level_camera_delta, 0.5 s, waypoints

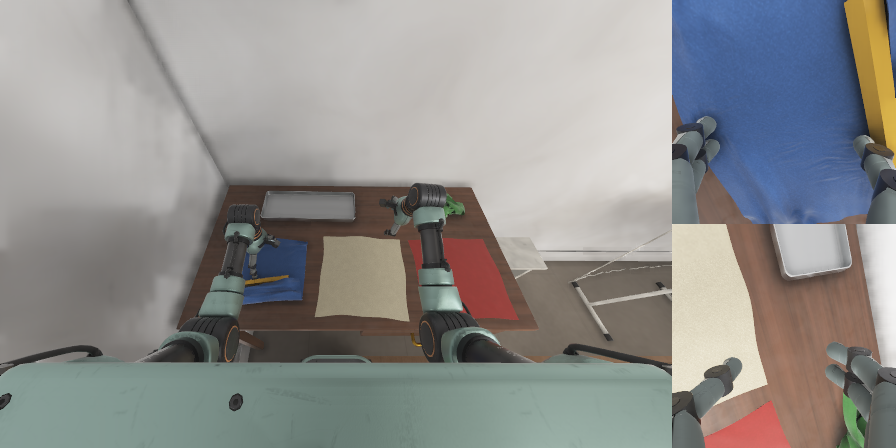R 198 633 465, -15 91 37, 22 -34 92, 79, tips 0 -49 146, 12 47 147, -12 47 147. L -251 743 369, -1 100 -4, -27 -4 -96, 126, tips 0 74 144, 12 -71 147, -12 -70 146. Base. Head 0 55. Camera 1561, 1 82 57, 100 -2 0

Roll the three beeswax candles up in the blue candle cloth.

R500500500500500500501t500500500i500501500m500500500 L500503494499498500499t500499502i500496500m500495501 B500500500 E500500
